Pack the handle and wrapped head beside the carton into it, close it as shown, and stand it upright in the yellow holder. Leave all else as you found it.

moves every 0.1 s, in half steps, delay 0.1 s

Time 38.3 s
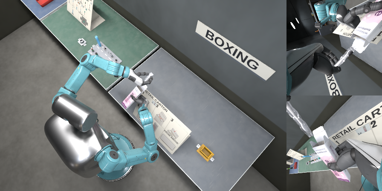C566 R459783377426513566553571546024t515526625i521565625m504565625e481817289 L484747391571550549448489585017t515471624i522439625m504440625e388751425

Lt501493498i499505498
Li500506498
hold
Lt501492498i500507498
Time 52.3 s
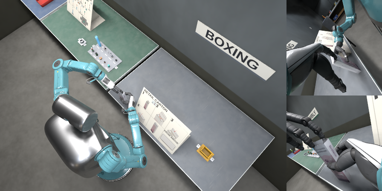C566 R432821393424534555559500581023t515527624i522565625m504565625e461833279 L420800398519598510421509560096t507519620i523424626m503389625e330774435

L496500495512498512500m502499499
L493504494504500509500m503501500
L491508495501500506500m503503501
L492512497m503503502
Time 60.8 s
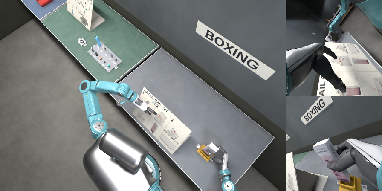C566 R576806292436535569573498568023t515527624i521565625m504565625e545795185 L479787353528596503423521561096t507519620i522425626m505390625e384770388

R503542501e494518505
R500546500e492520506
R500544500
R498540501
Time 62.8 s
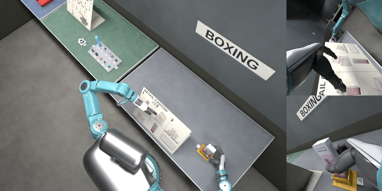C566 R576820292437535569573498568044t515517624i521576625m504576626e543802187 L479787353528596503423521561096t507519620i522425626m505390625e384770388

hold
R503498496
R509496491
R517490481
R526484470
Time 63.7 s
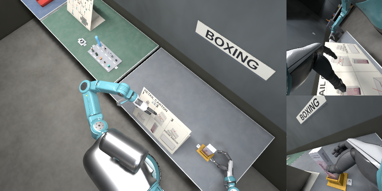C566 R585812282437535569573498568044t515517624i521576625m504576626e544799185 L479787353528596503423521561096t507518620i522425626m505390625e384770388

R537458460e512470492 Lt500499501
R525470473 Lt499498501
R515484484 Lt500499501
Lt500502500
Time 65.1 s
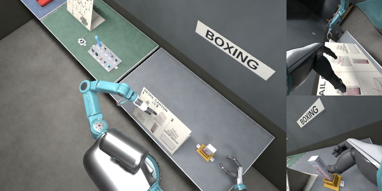C566 R593804274437535569573498568044t515517624i521576625m504576626e546793184 L479787353528596503423521561096t507519620i522425626m505390625e384770388

done
